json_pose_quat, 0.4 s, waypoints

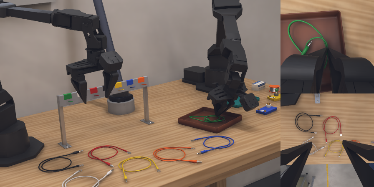R 309 -292 1036, -6 2 -100, 4 100 1, 66. L 327 171 870, -43 1 -90, 0 100 1, 2. Camera 1346 -925 1400, -76 58 -29, 62 79 -6
{"right": {"position": [0.309, -0.292, 1.036], "rotation": [0.029, -0.021, -0.999, -0.008], "gripper": 0.066}, "left": {"position": [0.327, 0.171, 0.870], "rotation": [0.221, 0.000, -0.975, -0.007], "gripper": 0.002}}

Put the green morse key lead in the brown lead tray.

{"left": {"position": [0.329, 0.170, 0.868], "gripper": 0.000}}
